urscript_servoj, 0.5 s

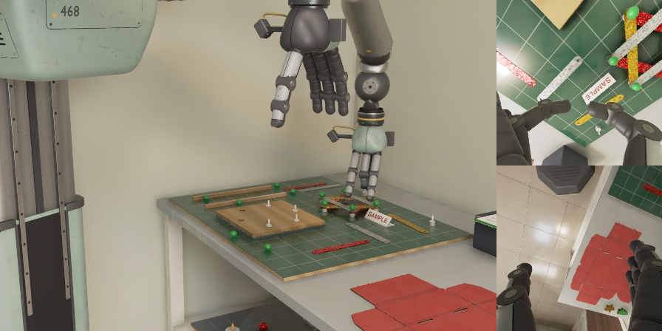R joints 118 -5 -108 88 -70 28 94, 476 98 350, 0 0 -100, 0 100 0, 126, tips 0 -75 145, 23 74 147, 0 74 147, -23 74 147. L joints 92 13 121 96 58 -2 86, 356 579 103, 1 0 -100, -26 97 0, 19, tips 0 20 128, 23 -102 129, 0 -18 131, -23 -97 134. Torso joints 875. Base. Camera 948 -688 487, -58 78 -24, 81 59 0
servoj([2.0597, -0.0893, -1.8861, 1.5362, -1.2261, 0.4973, 1.6349]) # right
rq_move(0) # right
set_thumb([0.000, -0.075, 0.145]) # right
set_index([0.023, 0.074, 0.147]) # right
set_middle([0.000, 0.074, 0.147]) # right
set_ring([-0.023, 0.074, 0.147]) # right
servoj([1.6076, 0.2338, 2.1175, 1.6830, 1.0125, -0.0354, 1.5000]) # left
rq_move(216) # left
set_thumb([0.000, 0.020, 0.128]) # left
set_index([0.023, -0.102, 0.129]) # left
set_middle([0.000, -0.018, 0.131]) # left
set_ring([-0.023, -0.097, 0.134]) # left
set_torso([0.875])
set_base([0.000, 0.000, 0.0000])

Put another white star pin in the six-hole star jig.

servoj([2.0602, -0.0879, -1.8855, 1.5383, -1.2263, 0.4970, 1.6355]) # right
servoj([1.5680, 0.4431, 2.1795, 1.1175, 1.0028, 0.2348, 1.7637]) # left
rq_move(215) # left
set_thumb([0.000, 0.019, 0.128]) # left
set_index([0.023, -0.102, 0.130]) # left
set_middle([0.000, -0.018, 0.130]) # left
set_ring([-0.023, -0.102, 0.129]) # left
set_base([0.000, 0.000, -0.0001])
